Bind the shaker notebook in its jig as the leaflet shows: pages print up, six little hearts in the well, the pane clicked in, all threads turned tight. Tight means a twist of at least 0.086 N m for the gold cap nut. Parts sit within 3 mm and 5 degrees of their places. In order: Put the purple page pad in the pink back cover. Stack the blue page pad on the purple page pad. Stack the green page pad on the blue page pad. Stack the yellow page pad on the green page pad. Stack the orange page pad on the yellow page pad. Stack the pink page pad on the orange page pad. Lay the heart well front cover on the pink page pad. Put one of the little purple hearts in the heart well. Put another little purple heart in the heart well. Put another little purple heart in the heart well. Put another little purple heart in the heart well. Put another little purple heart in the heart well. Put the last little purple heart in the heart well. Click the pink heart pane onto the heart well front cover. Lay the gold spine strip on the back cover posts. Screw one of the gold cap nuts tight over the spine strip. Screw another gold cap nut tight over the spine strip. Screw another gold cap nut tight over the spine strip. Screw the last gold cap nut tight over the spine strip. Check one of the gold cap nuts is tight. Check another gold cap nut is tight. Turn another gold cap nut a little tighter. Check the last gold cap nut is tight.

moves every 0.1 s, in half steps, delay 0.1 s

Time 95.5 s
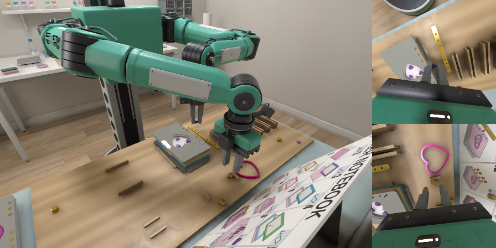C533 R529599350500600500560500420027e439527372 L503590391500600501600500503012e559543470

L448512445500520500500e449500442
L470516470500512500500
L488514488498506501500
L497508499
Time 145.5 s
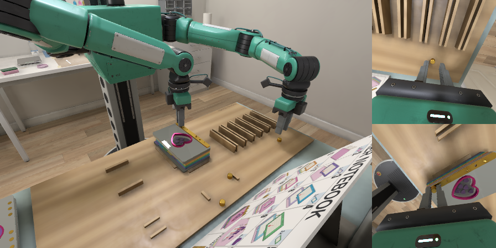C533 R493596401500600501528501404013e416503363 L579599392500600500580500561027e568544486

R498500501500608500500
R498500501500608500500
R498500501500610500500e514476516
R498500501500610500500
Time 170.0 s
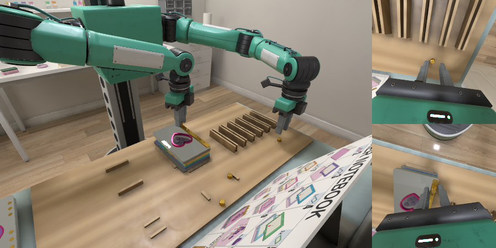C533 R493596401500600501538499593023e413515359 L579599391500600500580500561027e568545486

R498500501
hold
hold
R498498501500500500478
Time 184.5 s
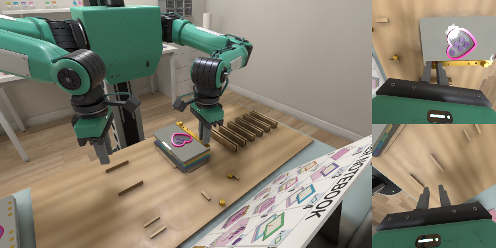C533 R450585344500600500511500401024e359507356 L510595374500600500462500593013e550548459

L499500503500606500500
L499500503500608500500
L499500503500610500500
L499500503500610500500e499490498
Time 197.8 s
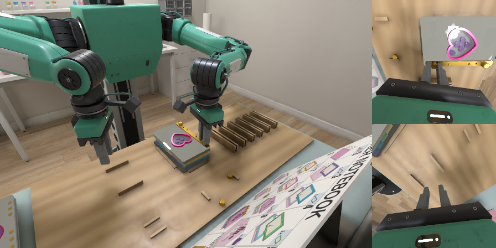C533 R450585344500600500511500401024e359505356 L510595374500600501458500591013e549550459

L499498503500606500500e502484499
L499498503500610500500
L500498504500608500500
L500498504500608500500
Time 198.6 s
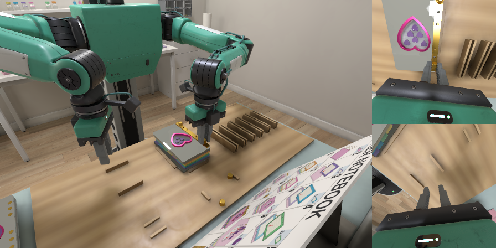C533 R450585344500600500511500401024e359505356 L510595373500600500586500551013e550546459

L499498503501608502500
L499498503500610500500
L499498503500610500500
L500498504500608500500e499490498
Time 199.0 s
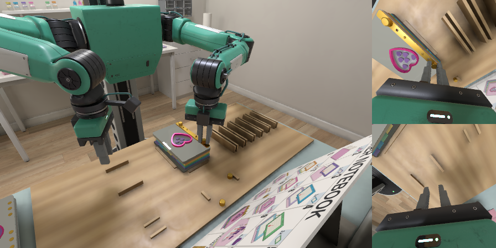C533 R450585344500600500511500401024e359506356 L510595373500600500595500470013e550544459

L499498503500608500500
L499498503500610500500
L499498503500610500500
L499496503501608502500
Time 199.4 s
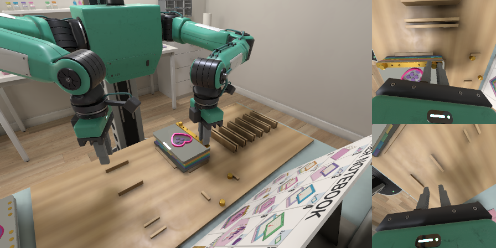C533 R450585344500600500511500401024e359505356 L510595374500600500532500405013e550542459

L499496503499606503500e499494498
L499496503498610501500
L499496503498608501500
L499496503500608500500e497496497
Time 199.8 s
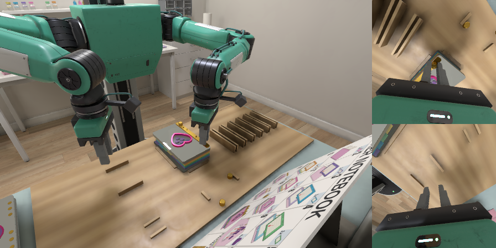C533 R450585344500600500511500401024e359505356 L510595374500600500450500413013e550541459

L499496503498608501500
L499496503498600501500
L499496503500564500500
L499496503500522500500
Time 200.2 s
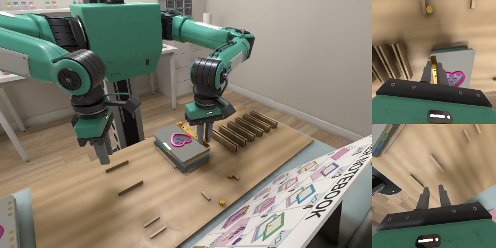C533 R450585344500600500511500401024e360505356 L510595374500600500406500467013e550541459

hold
hold
L499496503500500500510
L499496503500500500509
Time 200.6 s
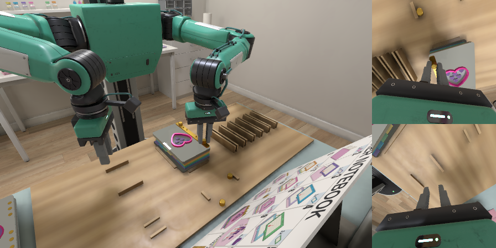C533 R450585344500600500511500401024e360505356 L510595374500600500401500485013e550541459

hold
hold
L502500504500474500500e500500500
L502500504500430500500
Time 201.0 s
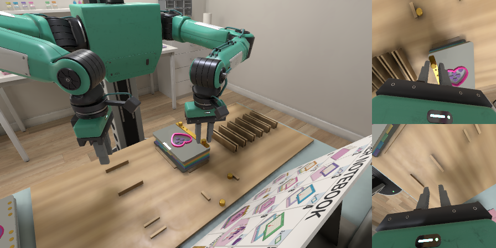C533 R449585344500600500511500401024e360505356 L510595373500600501401500485022e550540459

L502498504500402500500e500500500
L501498502500392500500
L499498503500392500500
L499498503500390500500
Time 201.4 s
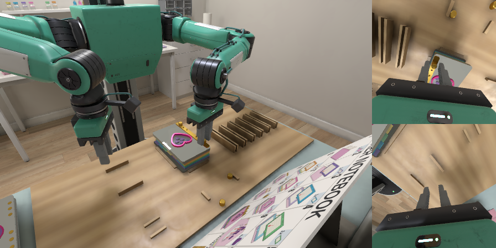C533 R450585344500600500511500401024e359505356 L510595374500600501439500421022e551540459

L502498504500390500500e497506497
L501498502500392500500
L501498502499390498500
L500500504500392500500e498504496
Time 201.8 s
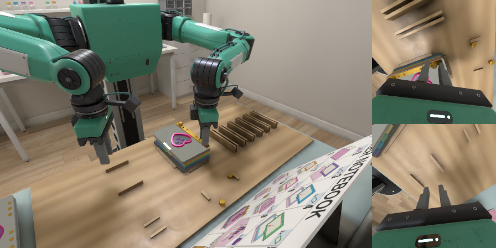C533 R450585344500600500511500401024e360505356 L510595374500600500519500402022e550542459

L499498503500392500500
L501498502500392500500
L501498502500392500500
L500498504502392499500e495508498
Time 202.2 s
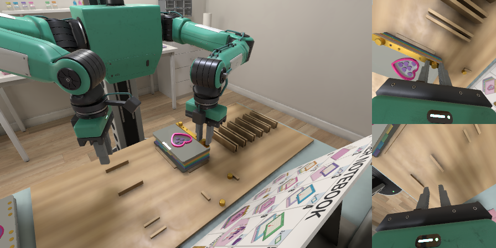C533 R450585344500600500511500401024e359505356 L510595373500600500579500439022e550543459

L500498504500392500500
L501498502500390500500e497506499
L502500504500392500500
L499498503500394500500
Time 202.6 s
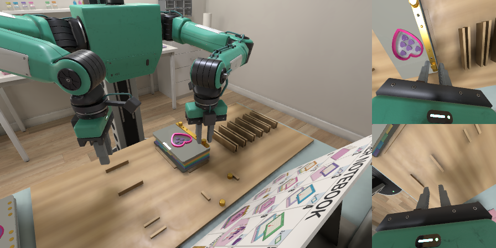C533 R450585344500600500511500401024e360505356 L510595374500600500596500529022e550545459

L499498503500394500500e497506499
L501498502500390500500
L502498504500392500500
L500500504500392500500
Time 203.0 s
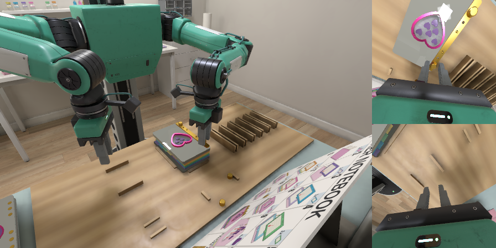C533 R450585344500600500511500401024e359505356 L510595374500600500543500590022e550547459

L501498502500392500500e497506497
L501498502500392500500
L502498504499416498500
L500500504500460500500
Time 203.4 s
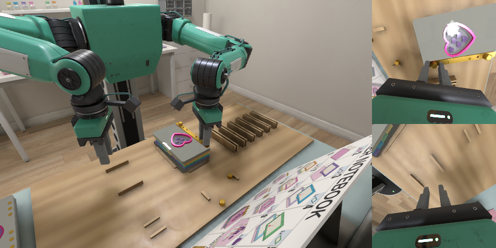C533 R450585344500600500511500401024e359505356 L510595374500600500465500594022e549549459

L499498503500490500500
hold
hold
L501498502500502500478
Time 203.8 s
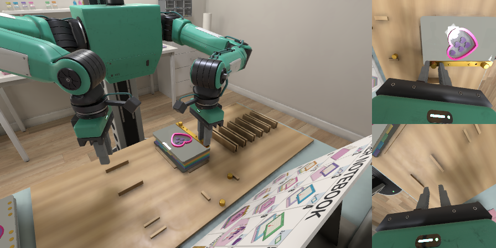C533 R450585344500600500511500401024e359505356 L510595374500600500456500590022e549550459

hold
hold
hold
L500498504500506500500
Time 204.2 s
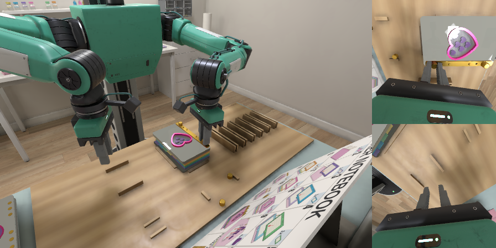C533 R450585344500600500511500401024e359505356 L510595373500600501456500590013e549550459

L500498504498546501500
L499498503498588501500
L499498503500606500500e502484499
L499498503500610500500
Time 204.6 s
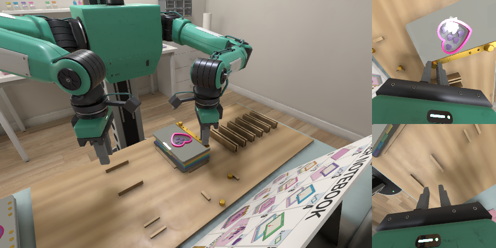C533 R450585344500600500511500401024e359505356 L510595373500600500500500600013e549549459

L500498504500608500500
L500498504500608500500
L498498505500608500500
L498498505500608500500e497490495
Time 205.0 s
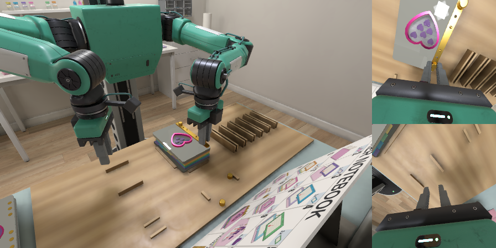C533 R450585344500600500511500401024e359505356 L510595373500600500574500567013e550547459

L498498505501610502500
L500498504501608502500
L500498504500608500500e497492495
L500498504500608500500
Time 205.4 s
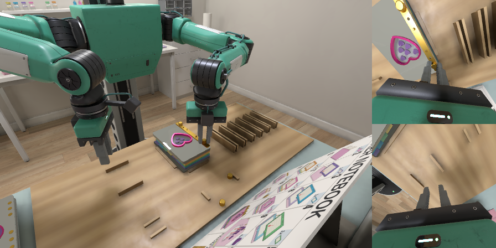C533 R449585344500600500511500401024e359505356 L510595373500600500599500490013e550545459

L500496504500608500500
L500496504500608500500e498490496
L500496504500608500500
L499496503500606500500
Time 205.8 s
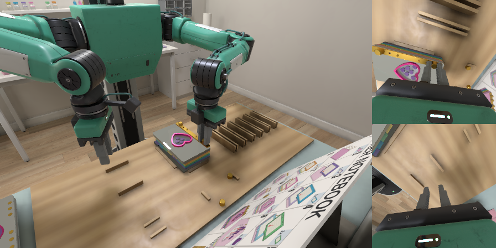C533 R450585344500600500511500401024e359505356 L510595374500600500567500426013e550543459

L499496503500608500500
L499496503500608500500e499490498
L499496503500610500500
L499496503500610500500
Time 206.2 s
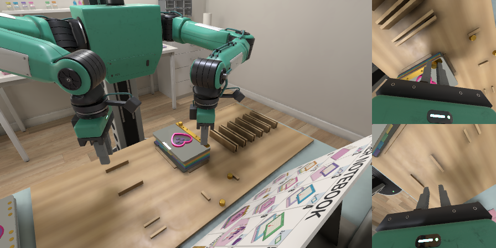C533 R450585344500600500511500401024e359505356 L510596374500600500480500402013e551541459

L499496503500608500500
L499496503500610500500e497496499
L499496503501608502500
L499496503501602502500
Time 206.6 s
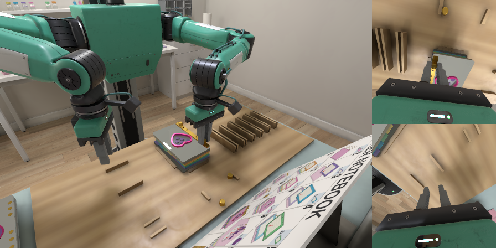C533 R450585344500600500511500401024e359505356 L510596374500600500414501449013e550541459

L499496503498564501500
L499496503498522501500
hold
hold
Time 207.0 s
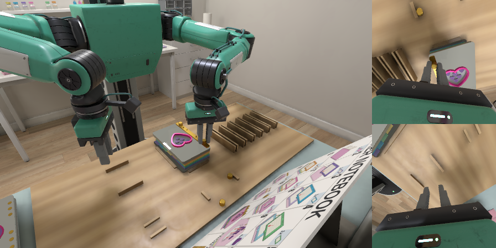C533 R450585344500600500511500401024e360505356 L510596374500600500401500485013e550541459

L499496503500500500510
L499496503500500500509
hold
hold
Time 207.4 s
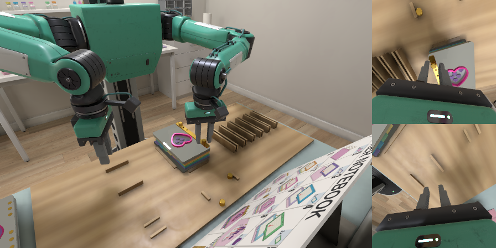C533 R449585344500600500511500401024e359505356 L510595374500600501401500485022e550540459

L502500504498474501500e498498496
L502498504500430500500
L501498502500402500500
L499500503500394500500e498502496
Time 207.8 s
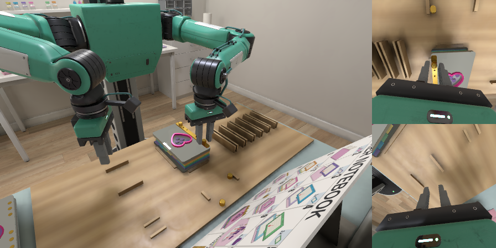C533 R450585344500600500511500401024e360504356 L510595374500600500412500452022e550540459

L500498504500392500500
L501496502500390500500
L501496502500392500500
L500500504500390500500e497506497
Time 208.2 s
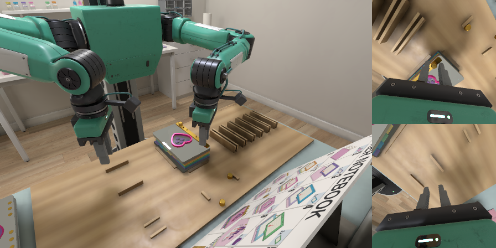C533 R450585344500600500511500401024e359506356 L510595373500600500476500403022e551541459

L499500503500390500500
L501498502500392500500
L501498502500392500500e497506497
L502498504500392500500
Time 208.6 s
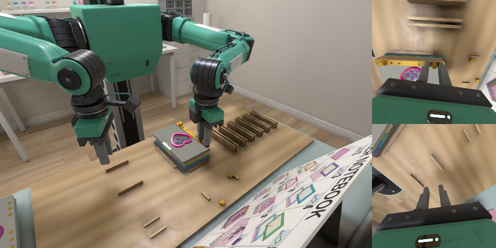C533 R450585344500600500511500401024e359505356 L510595374500600500557500418022e550543459

L500498504502392499500
L500498504502390499500e497506497
L501498502500390500500
L501498502500392500500
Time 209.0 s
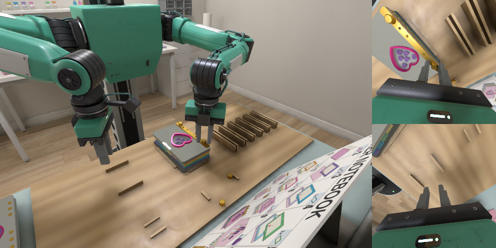C533 R450585344500600500511500401024e359505356 L510595374500600501599500487022e550544459

L499498503500392500500
L499498503500392500500e497504499
L502498504500392500500
L502498504499390498500
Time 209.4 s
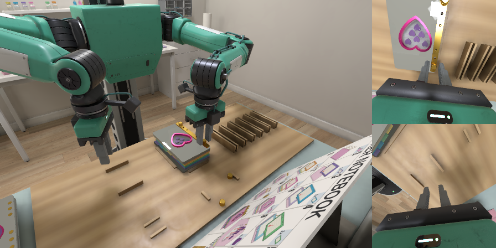C533 R450585344500600500511500401024e359505356 L510595374500600501583500556022e550546459

L499500503500390500500
L499498503500392500500e494512496
L501498502500394500500
L502498504500392500500e497508497
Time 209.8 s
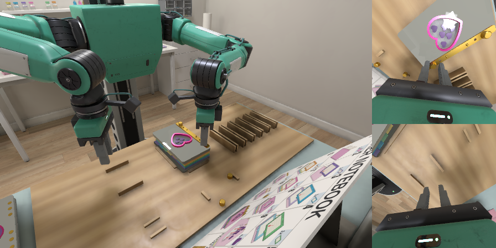C533 R450585344500600500511500401024e359505356 L510595374500600500503500600022e549548459

L502500504500416500500
L501498502499460498500
hold
hold
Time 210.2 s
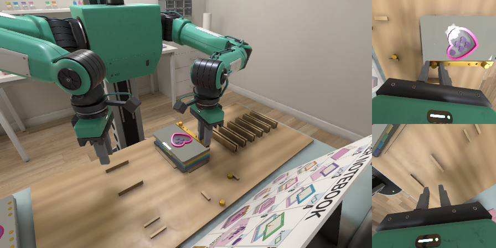C533 R450585344500600500511500401024e359505356 L510595374500600500456500590022e549550459

L500498504500502500478
hold
hold
L499498503
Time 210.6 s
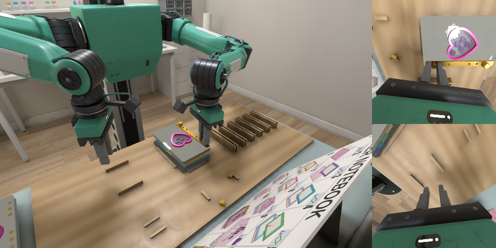C533 R450585344500600500511500401024e359505356 L510595374500600500456500590014e549550459

L499498503500508500500
L499498503500546500500
L499498503499588503500
L499498503499606503500e502488499
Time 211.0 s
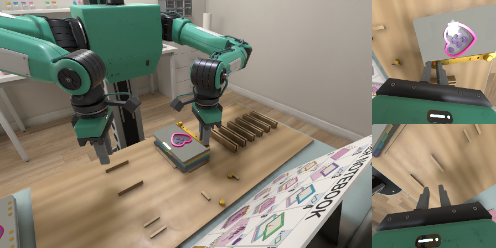C533 R450585344500600500511500401024e359505356 L510595374500600500480500598013e549549459

L499498503500606500500
L499498503500606500500
L499498503500610500500
L500498504500610500500e502486499
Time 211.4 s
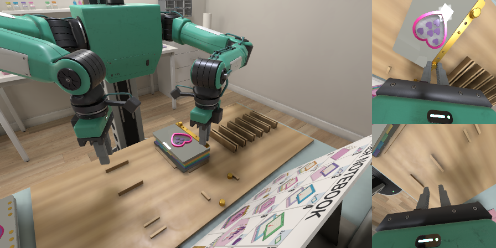C533 R450585344500600500511500401024e359505356 L510596373500600500558500581013e550547459

L500498504500608500500
L500498504500610500500
L500498504500610500500
L500498504500608500500
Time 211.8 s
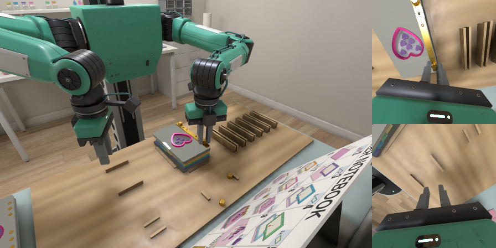C533 R450585344500600500511500401024e359505356 L510596373500600500599500511013e550545459

L500498504500608500500e498490496
L500498504500610500500
L500498504500610500500
L499496503500608500500
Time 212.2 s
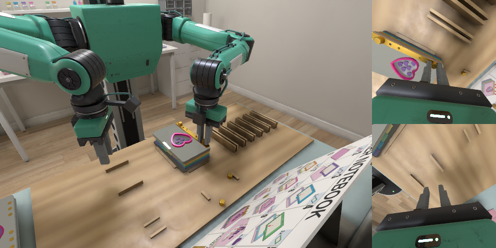C533 R450585344500600500511500401024e359505356 L510596374500600500581500441013e550543459

L499496503500608500500e498490496
L499496503500610500500
L499496503500608500500
L501496502500610500500
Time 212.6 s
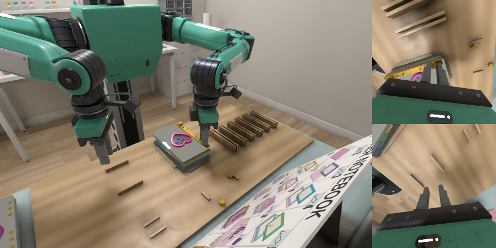C533 R450585344500600500511500401024e359505356 L510596374500600500502500400013e550542459

L501496502500610500500e500490500
L501496502498610501500
L500496504498612501500
L500496504500610500500
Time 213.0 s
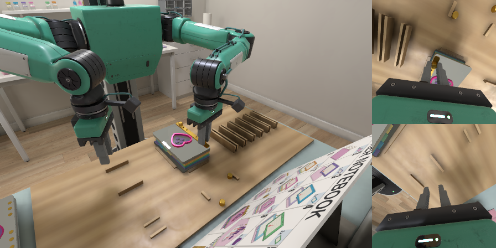C533 R450585344500600500511500401024e359506356 L510596374500600500426500432013e551540459

L499496503500600500500e497494497
L499496503500562500500
L499496503500524500500
hold
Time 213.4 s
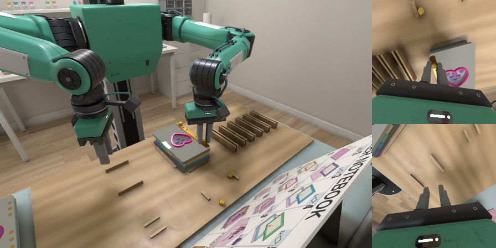C533 R450585344500600500511500401024e359505356 L510596374500600501402500483013e550539459

hold
L499496503498500501510
L499496503498500501509
hold
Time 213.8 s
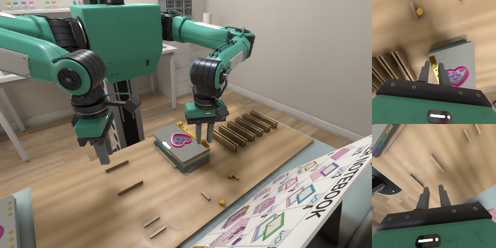C533 R450585344500600500511500401024e359505356 L510595374500600500401500485023e551540459

hold
L501500502500492500500
L501500502500454500500
L502498504500412500500
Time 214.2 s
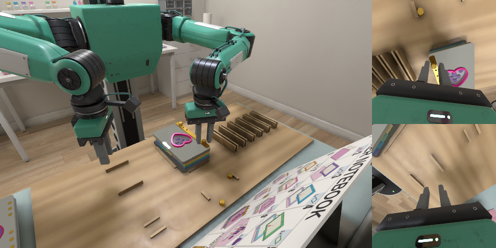C533 R450585344500600500511500401024e359505356 L510596374500600500402500478022e551540459

L502498504500394500500e496506495
L500498504500392500500
L499498503500390500500e496504495
L501500502500390500500
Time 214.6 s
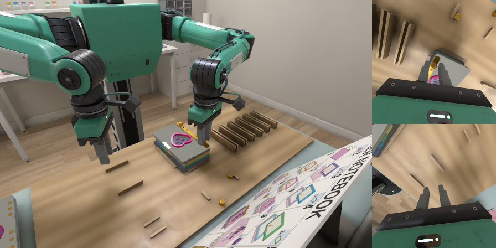C533 R450585344500600500511500401024e360505356 L510595374500600500448500415022e551541459

L501498502500392500500e496506495
L500498504500392500500
L500496504500392500500e498502496
L501498502500392500500
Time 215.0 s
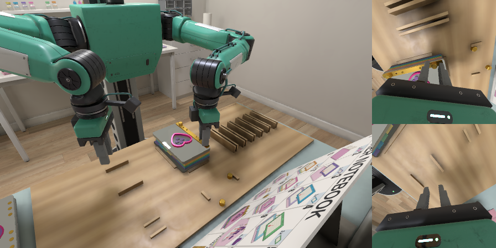C533 R450585344500600500511500401024e360505356 L510595374500600500528500404022e550542459

L501498502500392500500
L501498502500392500500
L500498504500392500500e497504497
L500498504500390500500
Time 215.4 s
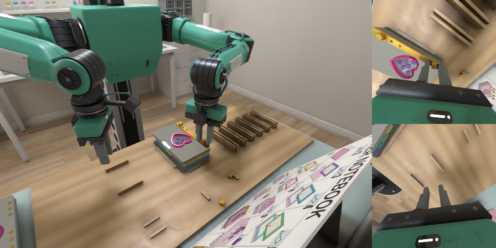C533 R450585344500600500511500401024e359505356 L510595374500600500590500456022e550544459

L501498502500390500500
L501500502501392502500e496508495
L501498502500392500500
L502498504500400500500
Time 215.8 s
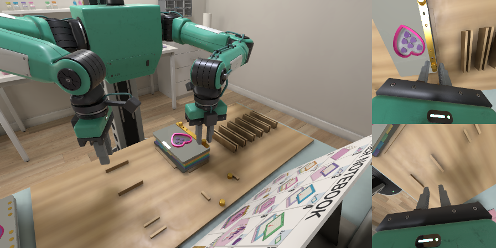C533 R450585344500600500511500401024e359505356 L510596374500600500593500537022e550545459

L499498503500436500500
hold
L499498503
hold
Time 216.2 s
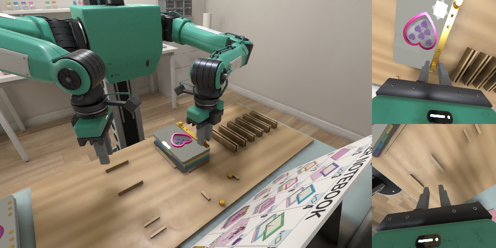C533 R450585344500600500511500401024e359505356 L510595373500600500572500570022e550546459

L500498504500500500478
hold
hold
hold
L501498502500526500500
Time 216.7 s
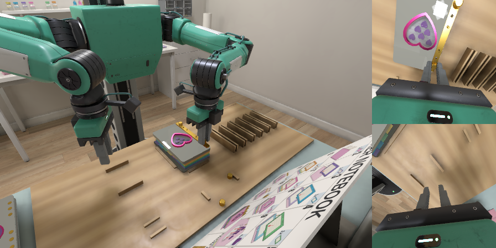C533 R450585344500600500511500401024e359505356 L510595374500600501572500570013e550546459

L501498502500570500500
L499498503498600501500e498492496
L499498503498608501500
L499498503500610500500
